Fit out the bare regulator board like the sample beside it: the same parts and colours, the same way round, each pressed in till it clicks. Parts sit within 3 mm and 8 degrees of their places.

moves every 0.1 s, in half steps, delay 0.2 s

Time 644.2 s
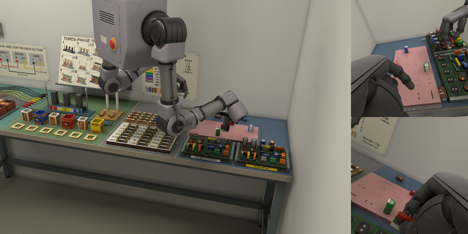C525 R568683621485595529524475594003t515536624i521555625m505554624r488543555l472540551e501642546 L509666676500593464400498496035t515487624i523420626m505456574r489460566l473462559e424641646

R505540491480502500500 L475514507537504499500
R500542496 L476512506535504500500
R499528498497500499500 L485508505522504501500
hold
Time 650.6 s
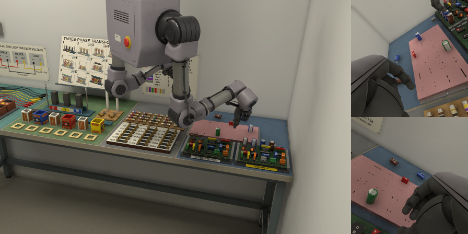C525 R584681628486599509526494596019t515529624i522564625m505564626r489540566l473537559e515641565 L517670690500600501400500500035t515487624i523420626m505456574r489460566l473462559e436641639

hold
hold
hold
hold
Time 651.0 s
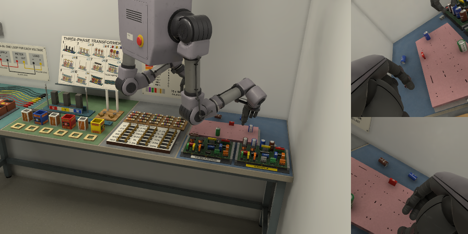C525 R592681635486599509526495596019t515529624i522564625m505564626r489540566l473537559e523641571 L525670697499600500400499500035t515487624i523420626m505456574r489460566l473462559e445641645

hold
hold
R535514495499490492500t500498500i500502500m500502500
R570528490497480484500t500495500i501505500m500506500
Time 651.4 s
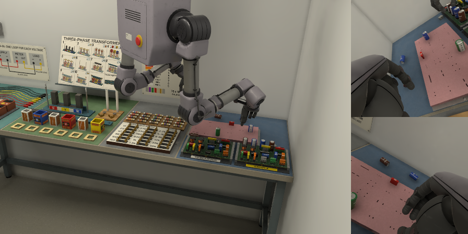C525 R591681634486599509526495596019t515529624i522564625m505564626r489540566l473537559e523641571 L524670696499600500400499500035t515487624i523420626m505456574r489460566l473462559e444641645

R588530487496476482500
R584532487496476482500
R585532488495476480500
R585532488495476480500
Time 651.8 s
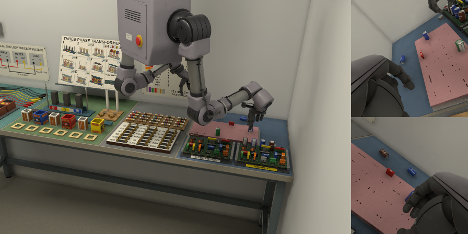C525 R604686632494600506514495599028t515526624i522568625m505569626r489540566l473537559e534640569 L525670696499600500400499500035t515487624i523420626m505456574r489460566l473462559e444641645

R582532487496476482500
R576530488498478481500
R547518492499486487500
R516506497
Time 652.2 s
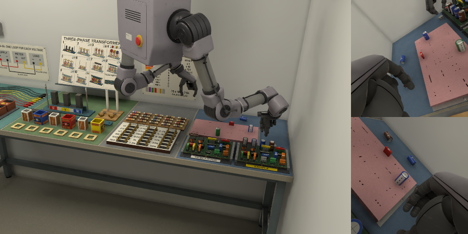C525 R622693629506600503495497600030t515525624i522569625m505570626r489540566l473537559e551635570 L524670696499600501400499500035t515487624i523420626m505456574r489460566l473462559e444641645

hold
hold
hold
hold
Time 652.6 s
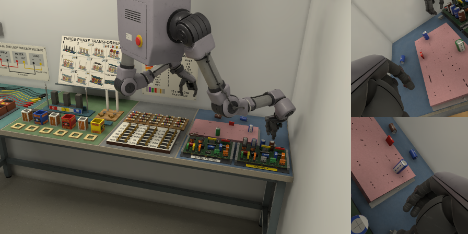C525 R629696628512599503488498599030t515525624i522569625m505570626r489540566l473537559e557633572 L524670696499600500400499500035t515487624i523420626m505456574r489460566l473462559e444641645

R498500501
R498500501
R498500501
hold
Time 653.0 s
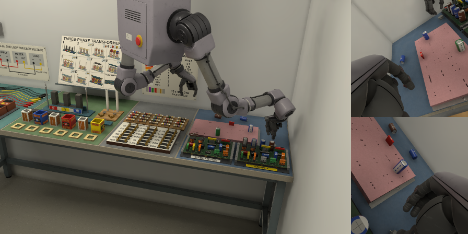C525 R629695628512599503488498599030t515525624i522569625m505570626r489540566l473537559e557633572 L524670696499600500400499500035t515487624i523420626m505456574r489460566l473462559e444641645

hold
R495526518
R488550532
R487552530
R494540516
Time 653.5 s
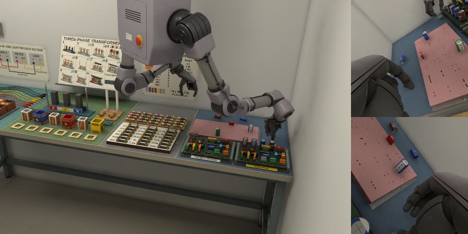C525 R628699631511599503488498599030t515525624i522569625m505570626r489540566l473537559e557633573 L525670696499600500400499500035t515487624i523420626m505456574r489460566l473462559e444641645

R500530504
R500522500
hold
R500504500
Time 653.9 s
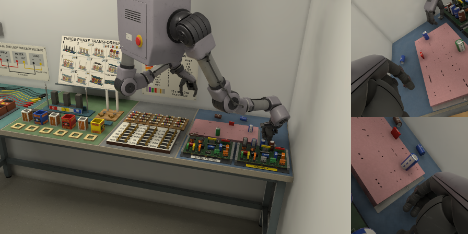C525 R627707634512599503488498599030t515525624i522569625m505570626r489540566l473537559e558631578 L524670696499600500400499500035t515487624i523420626m505456574r489460566l473462559e444641645

hold
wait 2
R504500498
R508500499
R512500497
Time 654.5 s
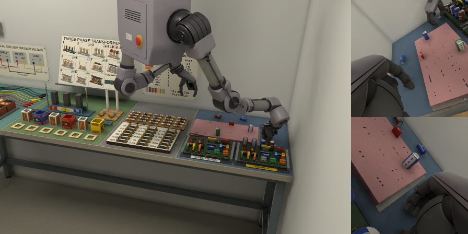C525 R627708634512599503488498599030t515525624i522569625m505570626r489540566l473537559e559630579 L524670696499600500400499500035t515487624i523420626m505456574r489460566l473462559e444641645

R512500497
R510500498
R510498498
R510500498
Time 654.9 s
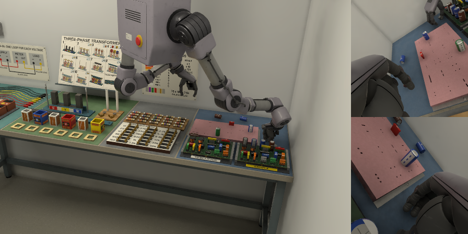C525 R629709633512599503488498599030t515525624i522569625m505570626r489540566l473537559e561629579 L524670696499600500400499500035t515487624i523420626m505456574r489460566l473462559e444641645

R510500498
hold
hold
hold
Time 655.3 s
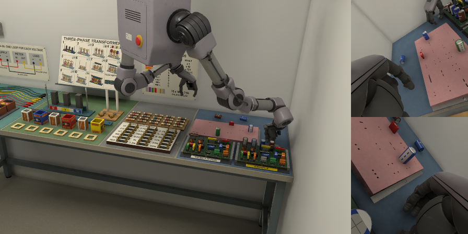C525 R631708633512599503488498599030t515525624i522569625m505570626r489540566l473537559e563627580 L524670696499600500400499500035t515487624i523420626m505456574r489460566l473462559e444641645

R500490500
R498476501
R497462499
R496456500
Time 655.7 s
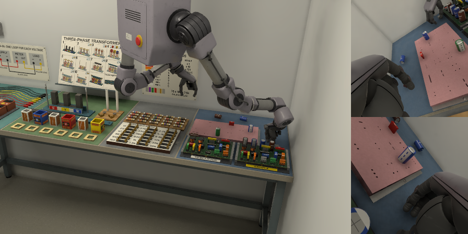C525 R631708633512599503489498599030t515525624i522569625m505570626r489540566l473537559e563628579 L524670696499600500400499500035t515487624i523420626m505456574r489460566l473462559e444641645

R497470499
hold
R500500500
hold
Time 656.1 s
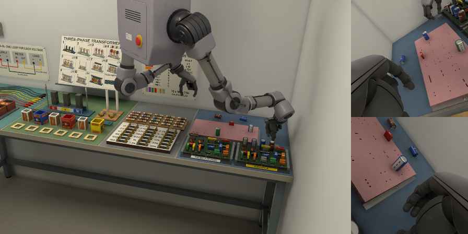C525 R630700633512599503489498599030t515525624i522569625m505570626r489540566l473537559e560630577 L524670696499600500400499500035t515487624i523420626m505456574r489460566l473462559e444641645

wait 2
R505502496497514499500
R510504493494528496500
R511506491493534494500
R511506491493534494500
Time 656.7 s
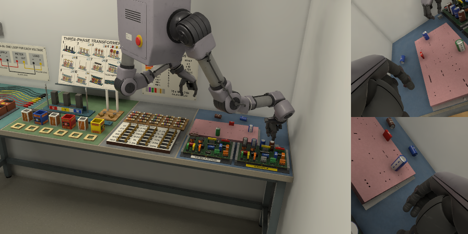C525 R631700632512599502492499600030t515525624i522569625m505570626r489540566l473537559e559631577 L525670696499600500400499500035t515487624i523420626m505456574r489460566l473462559e444641645

R513504490494534496500
R512504492494536496500
R512506492493534494500
R511506491493534494500
